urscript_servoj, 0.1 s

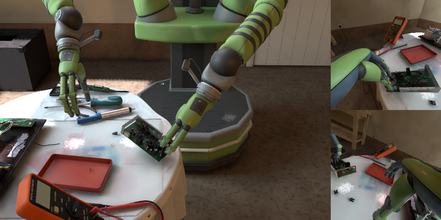R joints 52 59 60 95 -114 31 63, 772 -330 111, 19 17 -97, 98 -4 19, 101, tips 15 -17 143, 23 99 144, 6 100 144. L joints 3 87 45 40 -51 32 19, 867 -79 58, -11 -48 -87, -98 21 1, 24, tips 15 -20 147, 24 -56 147, 5 -61 144. Torso joints 275. Camera 1600 -34 604, -85 -6 -52, -6 100 -2
servoj([0.9083, 1.0311, 1.0459, 1.6527, -1.9830, 0.5487, 1.1012]) # right
rq_move(36) # right
set_thumb([0.015, -0.017, 0.143]) # right
set_index([0.023, 0.099, 0.144]) # right
set_middle([0.006, 0.100, 0.144]) # right
servoj([0.0571, 1.5102, 0.7836, 0.6923, -0.8904, 0.5610, 0.3359]) # left
rq_move(204) # left
set_thumb([0.015, -0.020, 0.147]) # left
set_index([0.024, -0.056, 0.147]) # left
set_middle([0.005, -0.061, 0.144]) # left
set_torso([0.275])

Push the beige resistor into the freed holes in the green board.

servoj([0.7795, 1.0650, 1.0062, 1.6017, -2.0262, 0.7362, 1.2276]) # right
rq_move(77) # right
set_thumb([0.015, -0.007, 0.143]) # right
set_index([0.023, 0.088, 0.144]) # right
set_middle([0.006, 0.088, 0.144]) # right
servoj([0.0602, 1.5094, 0.7848, 0.6952, -0.8891, 0.5604, 0.3342]) # left
rq_move(237) # left
set_thumb([0.021, -0.056, 0.144]) # left
set_index([0.018, -0.026, 0.131]) # left
set_middle([0.006, -0.050, 0.139]) # left
